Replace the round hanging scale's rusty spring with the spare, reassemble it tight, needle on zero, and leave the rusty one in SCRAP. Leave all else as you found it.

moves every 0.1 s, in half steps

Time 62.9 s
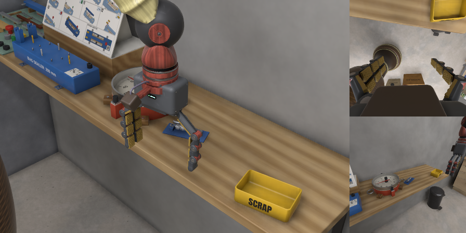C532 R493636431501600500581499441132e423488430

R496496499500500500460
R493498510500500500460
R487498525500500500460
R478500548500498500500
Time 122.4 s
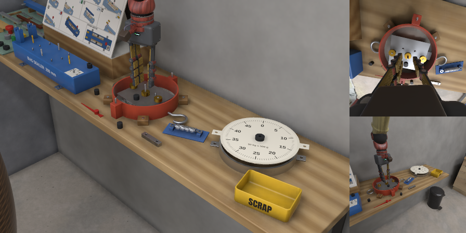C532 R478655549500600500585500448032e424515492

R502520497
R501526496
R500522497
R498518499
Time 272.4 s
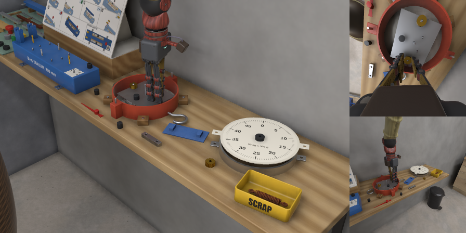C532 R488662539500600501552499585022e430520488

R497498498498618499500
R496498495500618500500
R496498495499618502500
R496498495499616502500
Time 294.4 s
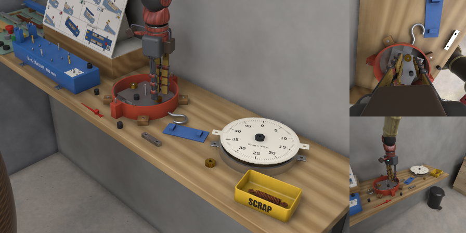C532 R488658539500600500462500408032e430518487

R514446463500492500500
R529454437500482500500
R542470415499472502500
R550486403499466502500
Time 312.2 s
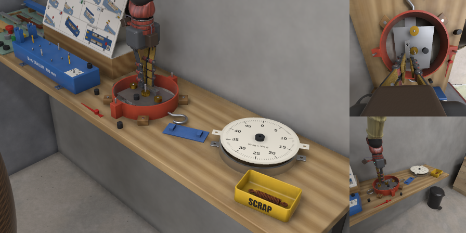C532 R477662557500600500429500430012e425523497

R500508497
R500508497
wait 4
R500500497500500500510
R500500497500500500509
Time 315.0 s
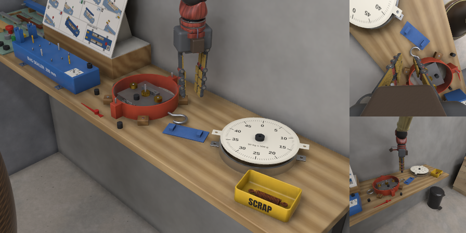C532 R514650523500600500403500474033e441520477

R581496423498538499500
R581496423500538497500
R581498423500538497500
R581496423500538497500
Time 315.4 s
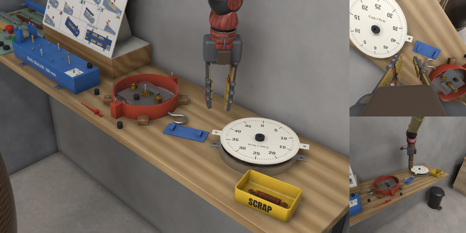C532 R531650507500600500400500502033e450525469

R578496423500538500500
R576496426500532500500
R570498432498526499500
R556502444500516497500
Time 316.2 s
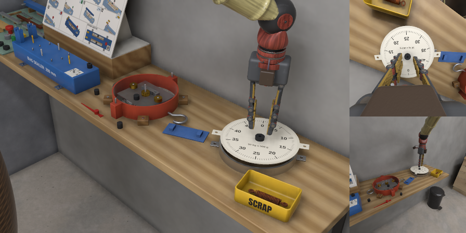C532 R554653486500600500404500529033e462538458

hold
hold
hold
hold
R494496501
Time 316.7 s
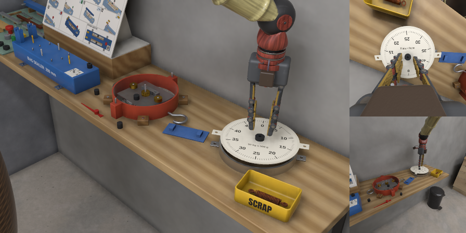C532 R554653486500600500404500528033e462538458

hold
hold
hold
R497508500
R499518502
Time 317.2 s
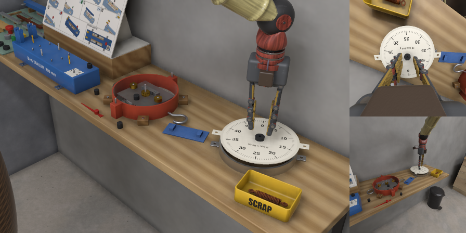C532 R554653486500600500404500528033e462538459

R497526500
R497522500
R496518499
R496510499
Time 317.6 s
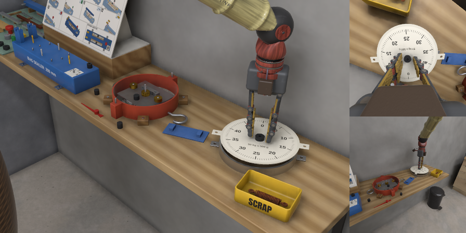C532 R554659486500600500404500528033e463542459

hold
hold
R497496500500500500467
hold
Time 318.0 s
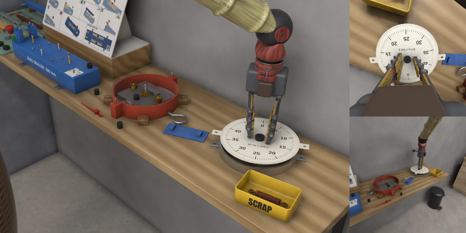C532 R554660486500600500404500528033e463542459

hold
R497496498
hold
hold
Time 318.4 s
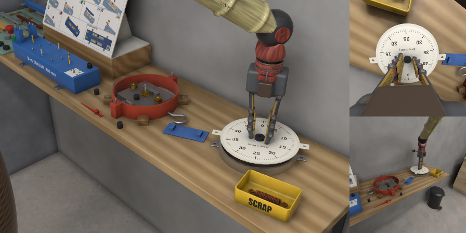C532 R554660486500600500404500528024e464542459

hold
hold
hold
hold
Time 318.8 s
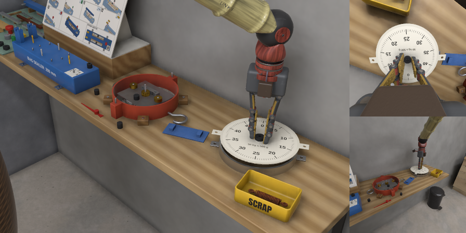C532 R554660486500600500404500528022e464542459

hold
hold
R494476501
R491458506
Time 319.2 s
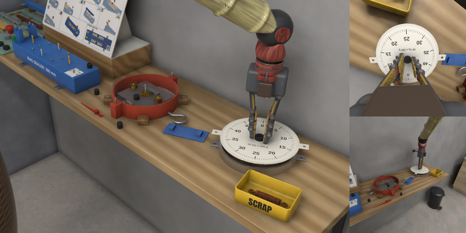C532 R553660486500600500404500528021e463542459

R473444520501494498500
R448446537500486500500
R427460556500476500500
R416474568500466500500
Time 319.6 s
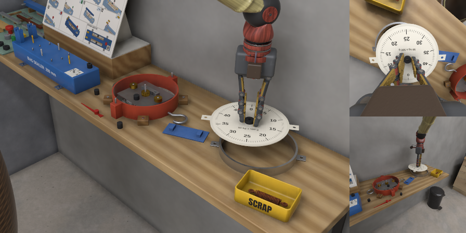C532 R545650493501600500402501519021e457530462

R408492572499462502500
R410494573499460502500
R409496571499460502500
R407494569502460501500
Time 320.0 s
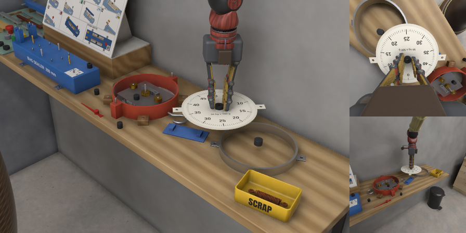C532 R527650509500600499400500491021e447522470

R406494571502460501500
R406494571502460501500
R408494572502460501500
R410494573502460501500
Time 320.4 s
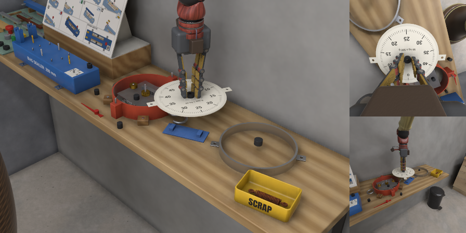C532 R508649524501600500407501463021e437516477

R408496572499460502500
R409496571499460502500
R412496570502464501500
R416498564502468501500
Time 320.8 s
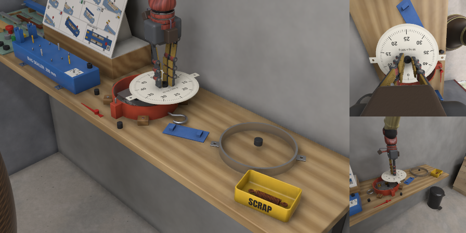C532 R490650539501600499421500439021e428514485

R429500553502478501500
R446502543502488501500
R467506526
R482510512
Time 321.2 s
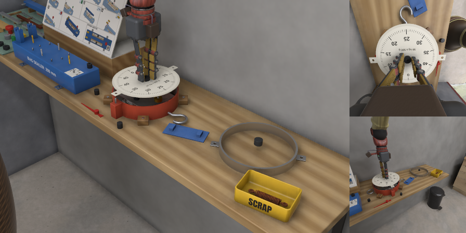C532 R478651549500600500428500430021e422513490

hold
hold
hold
hold
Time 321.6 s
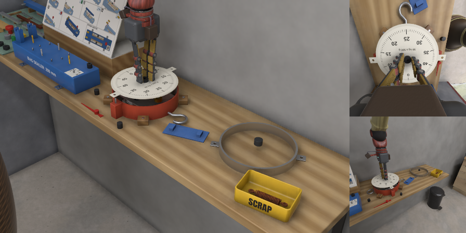C532 R478652549500600500428500431021e422514490

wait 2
R501498498
R502498497
hold
R500494497
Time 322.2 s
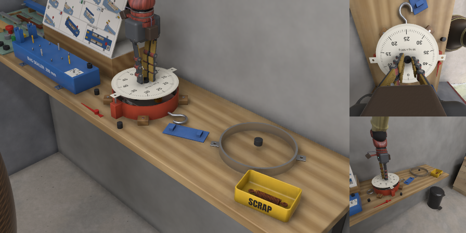C532 R478652549500600500428500431021e423514490

hold
hold
hold
R498500499
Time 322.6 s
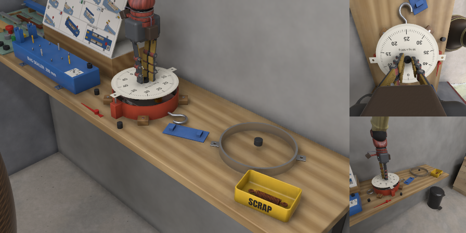C532 R478652549500600500428500431021e423514490

R500502497500498500500
R500506497
R500506497
R498508499
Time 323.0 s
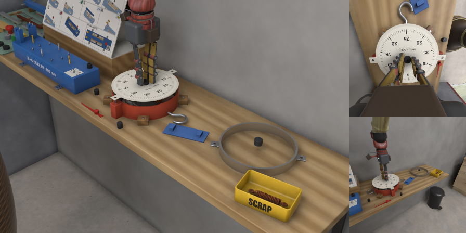C532 R478654549500600500428500430021e423515491

R498508499
R498508499
R500508497
R500508497
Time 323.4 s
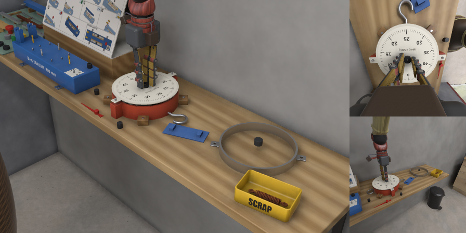C532 R478657549500600500428500430021e424517492

R500508497
R498506499
R498502499
hold
hold
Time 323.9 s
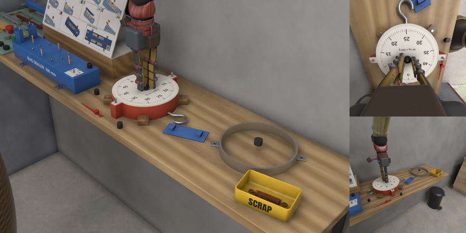C532 R478658549500600500429500430021e424518492

R500498497500500500511
hold
hold
hold
hold
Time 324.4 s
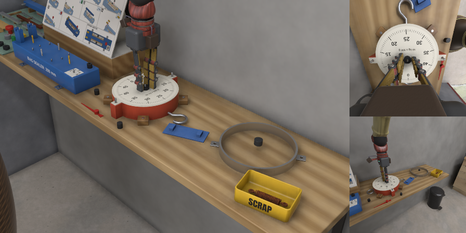C532 R478659549500600500429500430029e424518492

R498498499
hold
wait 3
R498482499
R495466497
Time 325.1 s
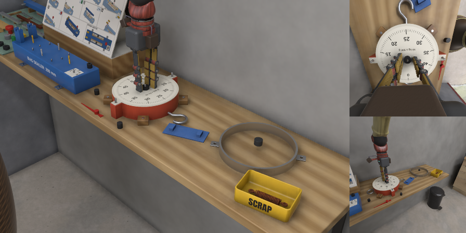C532 R478658549500600500428500430032e424518492

R486458492
R468464483500500500491
R441472473
R419480465
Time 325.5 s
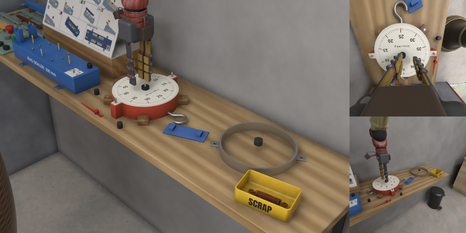C532 R472651546500600500429500430032e419510489

R403490457500502500500
R400498454
R403512457
R414528462
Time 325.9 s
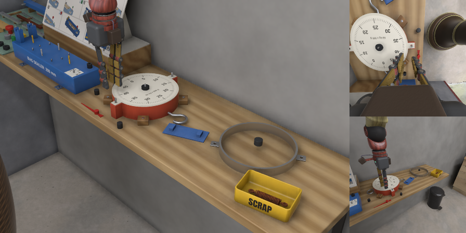C532 R452651538501600501428501431024e408502484

R437544471
R464548482
R485540490
R496526495
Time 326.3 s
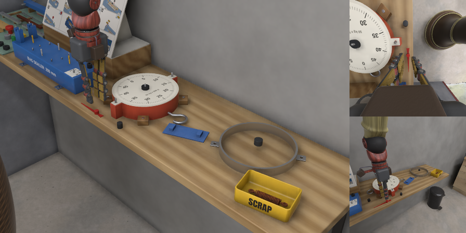C532 R443661534500600500428500431023e407505486

R500510497
hold
hold
hold
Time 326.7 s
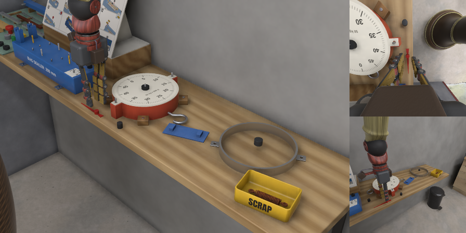C532 R442663534500600500428500431024e407506487

R502508497
R502520497
R501528496
R500524497500502500500
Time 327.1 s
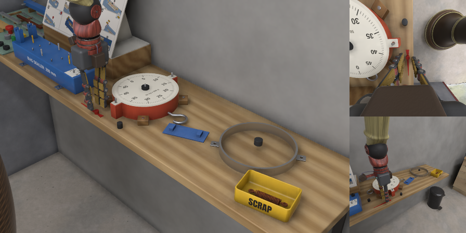C532 R443666534500600500428500431023e409508488

R498518496
R500512497
R500506497
hold
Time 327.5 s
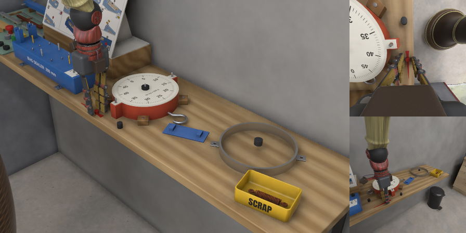C532 R443670534500600500427500431024e410511490

hold
R501496498500500500476
hold
hold
